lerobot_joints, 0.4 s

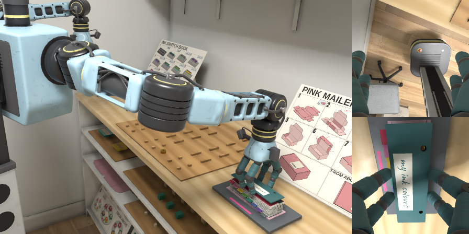R joints 107 101 -116 89 87 -80 10, 334 -596 64, 0 0 -100, 93 -36 0, 45, tips 19 -31 131, 19 30 131, -19 31 131, -19 -30 131. L joints 108 60 -93 115 -76 98 -33, 416 222 237, 0 0 -100, 0 -100 0, 112, tips 19 66 131, 19 -66 131, -19 -66 131, -19 66 131. Torso joints 672. Base. Camera -401 -877 538, 74 56 -36, 62 -79 4
{"right_j1.pos": 106.5, "right_j2.pos": 101.4, "right_j3.pos": -116.3, "right_j4.pos": 89.3, "right_j5.pos": 86.6, "right_j6.pos": -80.0, "right_j7.pos": 10.2, "right_grip.pos": 40, "right_thumb_x.pos": 18.6, "right_thumb_y.pos": -30.8, "right_thumb_z.pos": 131.2, "right_index_x.pos": 18.6, "right_index_y.pos": 30.3, "right_index_z.pos": 130.9, "right_middle_x.pos": -18.6, "right_middle_y.pos": 30.9, "right_middle_z.pos": 131.1, "right_ring_x.pos": -18.6, "right_ring_y.pos": -30.2, "right_ring_z.pos": 130.8, "left_j1.pos": 108.3, "left_j2.pos": 59.7, "left_j3.pos": -92.9, "left_j4.pos": 115.4, "left_j5.pos": -76.0, "left_j6.pos": 97.7, "left_j7.pos": -33.5, "left_grip.pos": 100, "left_thumb_x.pos": 18.6, "left_thumb_y.pos": 66.1, "left_thumb_z.pos": 131.0, "left_index_x.pos": 18.6, "left_index_y.pos": -66.1, "left_index_z.pos": 131.0, "left_middle_x.pos": -18.6, "left_middle_y.pos": -66.1, "left_middle_z.pos": 131.0, "left_ring_x.pos": -18.6, "left_ring_y.pos": 66.1, "left_ring_z.pos": 131.0, "t1.pos": 672.5, "forward.pos": 0.0, "left.pos": 0.0, "turn_left.pos": 0.0}

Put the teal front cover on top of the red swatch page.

{"right_j1.pos": 106.2, "right_j2.pos": 101.3, "right_j3.pos": -116.7, "right_j4.pos": 89.1, "right_j5.pos": 86.7, "right_j6.pos": -79.1, "right_j7.pos": 10.1, "right_grip.pos": 27, "right_thumb_x.pos": 18.6, "right_thumb_y.pos": -29.3, "right_thumb_z.pos": 131.0, "right_index_x.pos": 18.6, "right_index_y.pos": 26.3, "right_index_z.pos": 130.9, "right_middle_x.pos": -18.6, "right_middle_y.pos": 27.9, "right_middle_z.pos": 130.8, "right_ring_x.pos": -18.6, "right_ring_y.pos": -25.6, "right_ring_z.pos": 130.0, "left_j1.pos": 108.3, "left_j2.pos": 59.7, "left_j3.pos": -92.9, "left_j4.pos": 115.4, "left_j5.pos": -76.0, "left_j6.pos": 97.7, "left_j7.pos": -33.5, "left_grip.pos": 100, "left_thumb_x.pos": 18.6, "left_thumb_y.pos": 66.1, "left_thumb_z.pos": 131.0, "left_index_x.pos": 18.6, "left_index_y.pos": -66.1, "left_index_z.pos": 131.0, "left_middle_x.pos": -18.6, "left_middle_y.pos": -66.1, "left_middle_z.pos": 131.0, "left_ring_x.pos": -18.6, "left_ring_y.pos": 66.1, "left_ring_z.pos": 131.0, "t1.pos": 672.5, "forward.pos": 0.0, "left.pos": 0.1, "turn_left.pos": 0.0}
